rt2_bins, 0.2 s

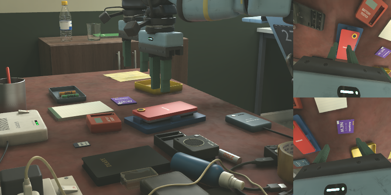R 567 -171 109, 0 0 -100, 14 -99 0, 84. L 593 51 100, -1 1 -100, 15 -99 -1, 29. Camera 954 828 300, -37 -89 -26, -92 39 0

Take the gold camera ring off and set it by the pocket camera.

0 143 129 112 128 129 133 60 144 109 109 128 128 132 187
